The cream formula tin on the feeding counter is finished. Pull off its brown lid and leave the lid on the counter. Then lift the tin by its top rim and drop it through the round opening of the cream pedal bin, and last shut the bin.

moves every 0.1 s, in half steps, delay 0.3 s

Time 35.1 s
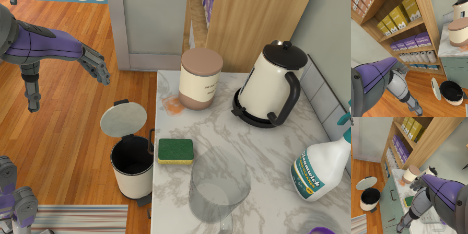C550 R458571324500600500570500571096t515488623i521606624m504606625r487607622e426583266 L409574419500600500430500429096t515512623i521394624m504394625r487393622e333546445

hold
Rt500499499i500502499
Rt500492497i500509496m500505498r500503499
R500500500t498485492i500517491m500513492r500510495
Rt499480487i500522485m500519487r500514491
Rt500483487i500518487m500518486r500520485
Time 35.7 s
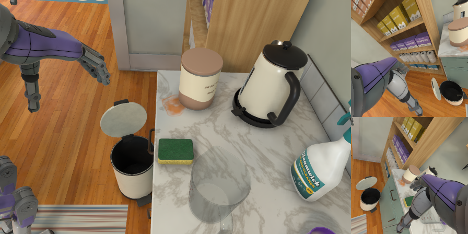C550 R458571324500600500570500571096t515488623i521606624m504606625r487607622e426583266 L409574419500600500430500429096t515512623i521394624m504394625r487393622e333546445

Rt500490491i500511489m500513489
Rt501496494i500505494m500506494r500510491
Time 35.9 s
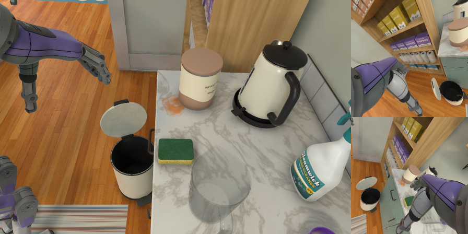C550 R458571324500600500570500571096t515481620i521611622m504611623r487610620e426583266 L409574419500600500430500429096t515512623i521394624m504394625r487393622e333547445

Rt501498497
Rm500501500
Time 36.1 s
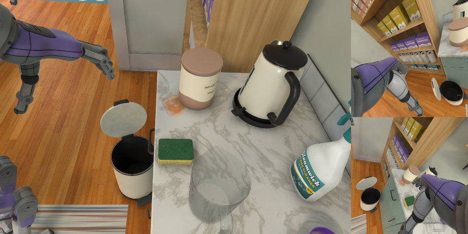C550 R458571324500600500570500571096t514466610i521627611m504626612r487624610e426583266 L409574419500600500430500429096t515512623i521394624m504394625r487393622e333547445

hold
R502500500
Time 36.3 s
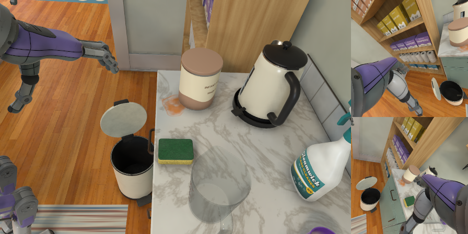C550 R458571324500600500570500571096t515464607i521630607m504630608r487630605e426583266 L409574419500600500430500429096t515512623i521394624m504394625r487393622e333547445

R506502498502502500500
R510504496502504502500
R514506495504504502500
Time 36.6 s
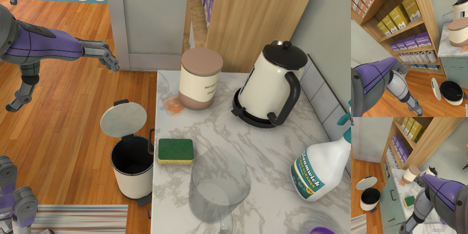C550 R458571324500600500570500571096t515464606i521630607m504631608r487631604e426583266 L409574419500600500430500429096t515512623i521394624m504394625r487393622e333547445

R518508497504506502500
R522510497506506504500
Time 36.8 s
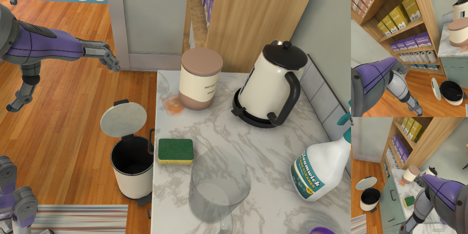C550 R459572324500600501571499570096t515464606i521630607m504631608r487631604e426583266 L409574419500600500430500429096t515512623i521394624m504394625r487393622e333547445

R524510497506506504500e506516506 Le500500500
R526512497506508504500e508520508 Le500500500
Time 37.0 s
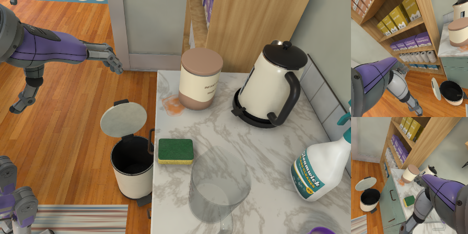C550 R460572323499600502572500570096t515464606i521630607m504631608r487631604e426584266 L409574419500600500430500429096t515512623i521394624m504394625r487393622e333547445

R532514500508508504500e508520508
R534518502508508504500e508518508
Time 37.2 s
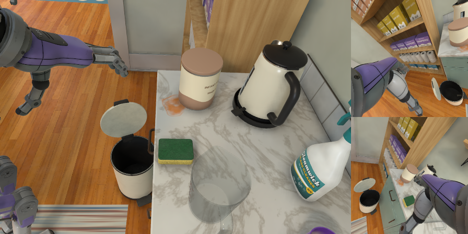C550 R462573323498600504573499568096t515464606i521630607m504631608r487631604e426585266 L409574419500600500430500429096t515512623i521394624m504394625r487393622e333547445

R534518506506506504500e513518517
R536516510506506504500e515514519
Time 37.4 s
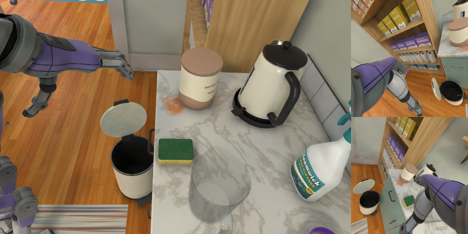C550 R464574323496600506575499566096t515464606i521630607m504631608r487631604e426586267 L409574419500600500430500429096t515512623i521394624m504394625r487393622e333547445

R537516516506506504500e515514521
R537520520506506504500e517514523
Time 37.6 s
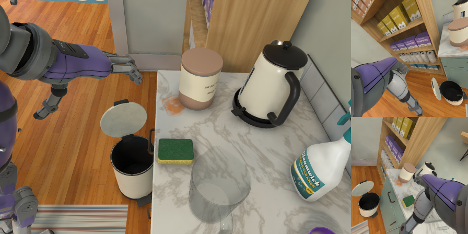C550 R468576323495599509577499564096t515464606i521630607m504631608r487631604e427588268 L409574419500600500430500429096t515512623i521394624m504394625r487393622e333547445

R537514524e517506523
R534516532e521508529
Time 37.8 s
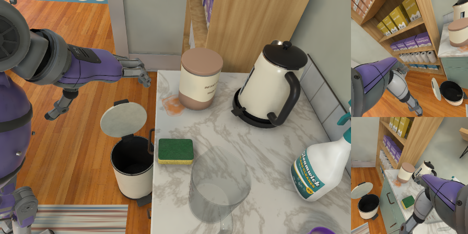C550 R473578325493599512579499562096t515463606i521630607m504631608r487631604e430591271 L409574419500600500430500429096t515512623i521394624m504394625r487393622e333547445

R530518542494496496500e520506531
R528518549489492489500e522502535
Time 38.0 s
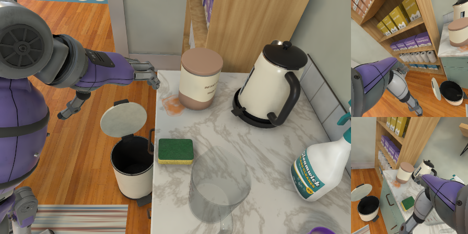C550 R476579326491599513580499560096t515463606i521630607m504631608r487631604e430591272 L409574419500600500430500429096t515512623i521394624m504394625r487393622e333546445

R525516555485488487500e522496537
R521512557485486485500e522494539
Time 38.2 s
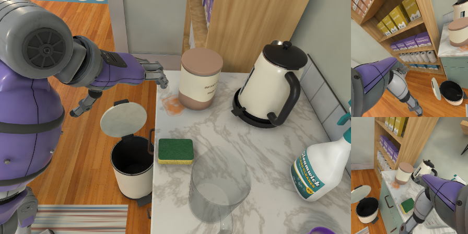C550 R479581329491599514580499560096t515463606i521630607m504631608r487631604e432592275 L409574419500600500430500429096t515512623i521394624m504394625r487393622e333547445

R517506555485488483500e518492535
R516500551485488483500e516486533
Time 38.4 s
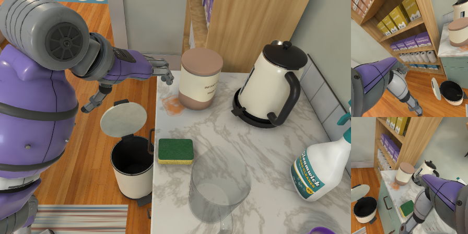C550 R483584335495600508578499563096t515463606i521630607m504631608r487631604e436592281 L409574419500600500430500429096t515512623i521394624m504394625r487393622e333547445

R514494549483488483500e514480531
R512490543485490483500e513480529
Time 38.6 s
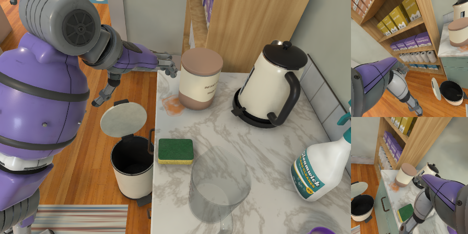C550 R485584340498600503575499566096t515463606i521630607m504631608r487631604e437591283 L409574419500600500430500429096t515512623i521394624m504394625r487393622e333546445

R510488539485492481500e511476525
R508488534485492483500e507474518
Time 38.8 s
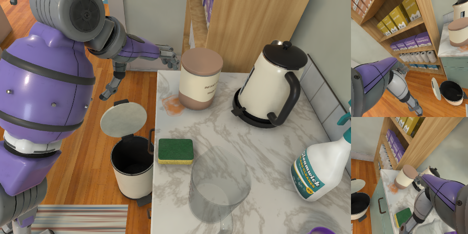C550 R487585345504600498572499569096t515463606i521630607m504631608r487631604e439590287 L409574419500600500430500429096t515512623i521394624m504394625r487393622e333546445

R507486528487494485500e507478520
R507486522489494485500e505480514
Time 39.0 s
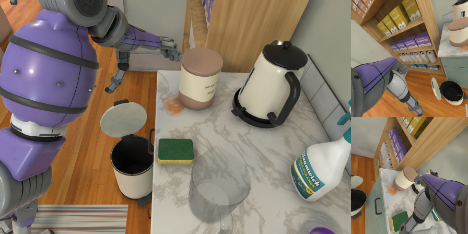C550 R488584349510599492569499572096t515463606i521630607m504631608r487631604e441587290 L409574419500600500430500429096t515512623i521394624m504394625r487393622e333546445

R505488518491494488500e504484510
R503488512494496492500e504488508
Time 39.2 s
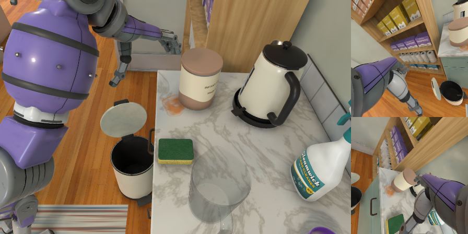C550 R489582353517598486567499574096t515463606i521630607m504631608r487631604e441585292 L409574419500600500430500429096t515512623i521394624m504394625r487393622e333547445

R504492510496498494500e504492510
R502496506496500496500e502496504
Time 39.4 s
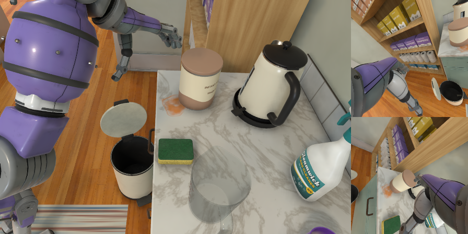C550 R490581355522596482565499576096t515463606i521630607m504631608r487631604e442583294 L409574419500600500430500429096t515512623i521394624m504394625r487393622e333547445

R500500502498500498500
R500500500
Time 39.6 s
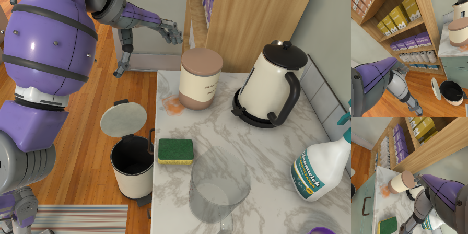C550 R491579357526595480564499577096t515463606i521630607m504631608r487631604e442581296 L409574419500600500430500429096t515512623i521394624m504394625r487393622e333547445

hold
hold
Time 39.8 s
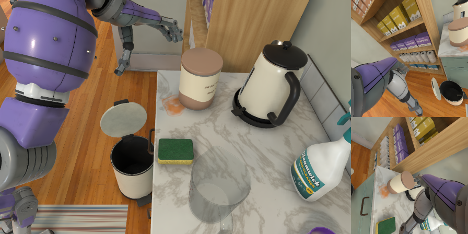C550 R491579357527594479564499577096t515463606i521630607m504631608r487631604e442581296 L409574419500600500430500429096t515512623i521394624m504394625r487393622e333546445

R523512525496498494500
R548524550491496490500
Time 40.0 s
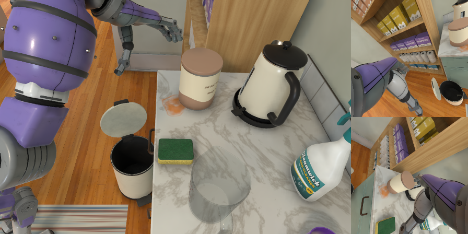C550 R491579357527594479564499577096t515463606i521630607m504631608r487631604e442581296 L409574419500600500430500429096t515512623i521394624m504394625r487393622e333546445

R565532567487496485500
R568534573487496483500
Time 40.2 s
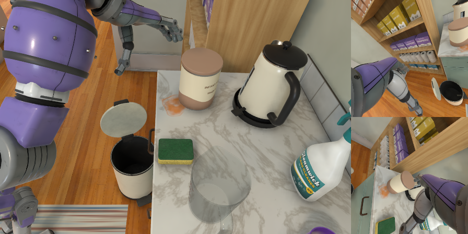C550 R492579358528594479564498577096t515463606i521630607m504631608r487631604e442581296 L409574419500600500430500429096t515512623i521394624m504394625r487393622e333546445

R568534573487494481500
R570536576485494481500e506500576
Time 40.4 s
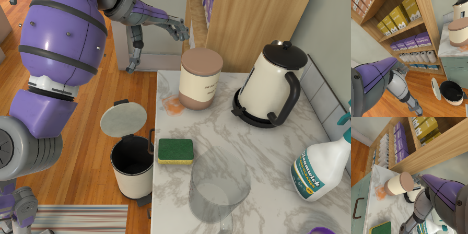C550 R498582364532592476563499578096t515463606i521630607m504631608r487631604e444581300 L409574419500600500430500429096t515512623i521394624m504394625r487393622e333546445

R572536576485494481500e502498580
R569532571487494481500e498496580
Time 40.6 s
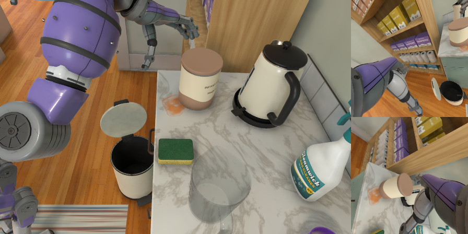C550 R505585371537588472561499579096t515463606i521630607m504631608r487631604e445582308 L409574419500600500430500429096t515512623i521394624m504394625r487393622e333546445

R557528559491494484500
R542520544493496488500
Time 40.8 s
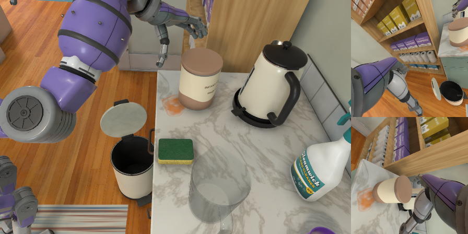C550 R513589379543584468560500580096t515463606i521630607m504631608r487631604e446582316 L409574419500600500430500429096t515512623i521394624m504394625r487393622e333546445

R525512525496498492500
hold
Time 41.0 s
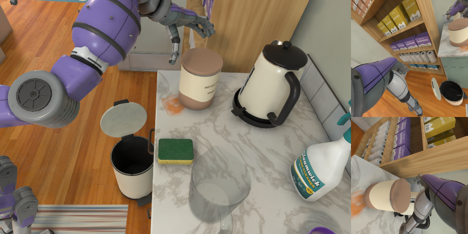C550 R520592386549580465558501581096t515463606i521630607m504631608r487631604e446581325 L409574419500600500430500429096t515512623i521394624m504394625r487393622e333547445

hold
hold
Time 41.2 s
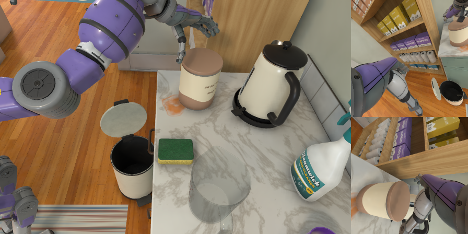C550 R524594390551578463557501582096t515463606i521630607m504631608r487631604e445581331 L409574419500600500430500429096t515512623i521394624m504394625r487393622e333547445

R502526500
R504550500
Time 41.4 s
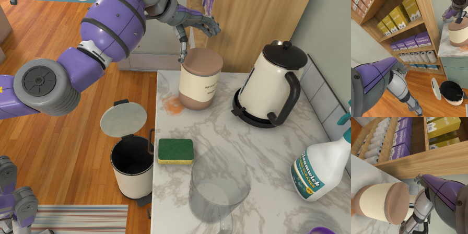C550 R525594391552577464557500582096t515463606i521630607m504631608r487631604e445581333 L409574419500600500430500429096t515512623i521394624m504394625r487393622e333547445

R504560498
R504550498
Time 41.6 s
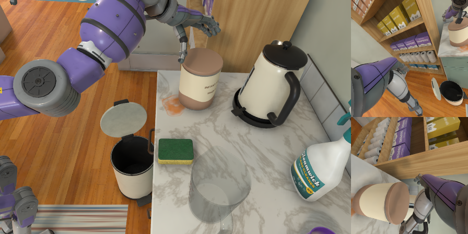C550 R525594391553577464557500582096t515463606i521630607m504631608r487631604e445581333 L409574419500600500430500429096t515512623i521394624m504394625r487393622e333547445

R502532500
R500512502
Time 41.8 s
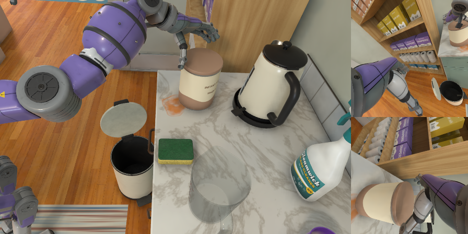C550 R525600391553577464557500582096t515463606i521630607m504631608r487631604e445584332 L409574419500600500430500429096t515512623i521394624m504394625r487393622e333547445

hold
hold
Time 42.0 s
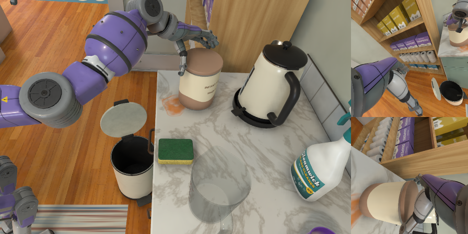C550 R525605390553577464557500582096t515463606i521630607m504631608r487631604e445587330 L409574419500600500430500429096t515512623i521394624m504394625r487393622e333547445

Rt493503504i503495506m500495507r497495506
Rt487514511
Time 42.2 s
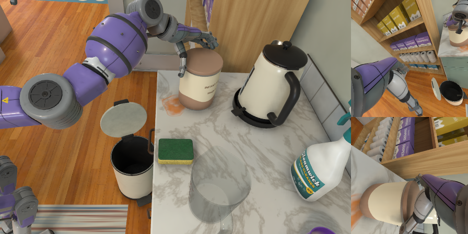C550 R525606391553577464557500582096t515463606i521630607m504631608r487631604e445588330 L409574419500600500430500429096t515512623i521394624m504394625r487393622e333547445

Rt488523514m500488507r498495506
Rt489522510i501502500m499484506r500498504
Rt496529509i501504498m499484505r500500502
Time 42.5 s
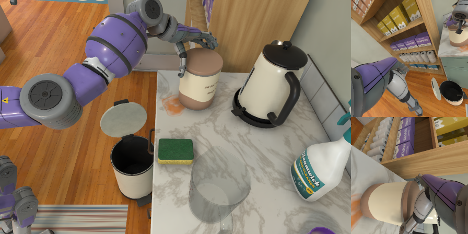C550 R525606391553577464557500582096t514464607i522629608m504630609r487630605e445588330 L409574419500600500430500429096t515512623i521394624m504394625r487393622e333547445

Rt494537507i501505497m499483504r500502500
Rt498539507i500504497m499483504r500505498
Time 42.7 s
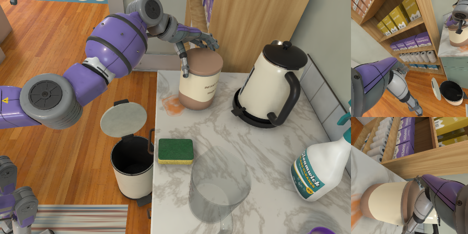C550 R525606390553577464557500582096t505474615i524626612m504625615r485626610e445588330 L409574419500600500430500429096t515512623i521394624m504394625r487393622e333547445

Rt501538506
Rt503535504r500505498
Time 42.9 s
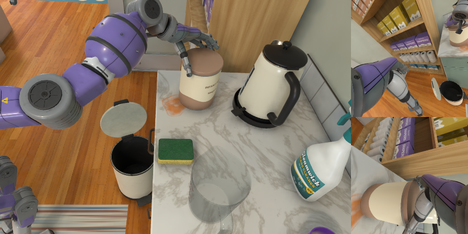C550 R525606391553577464557500582096t500482618i524628611m503621616r485626612e445588330 L409574419500600500430500429096t515512623i521394624m504394625r487393622e333547445

Rt504529504r499503498
Rm499475506
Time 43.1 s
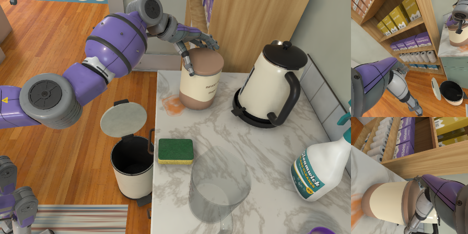C550 R525606390553577463557500582096t497491620i525631609m503625615r485629610e445588330 L409574419500600500430500429096t515512623i521394624m504394625r487393622e333547445

hold
R500494502
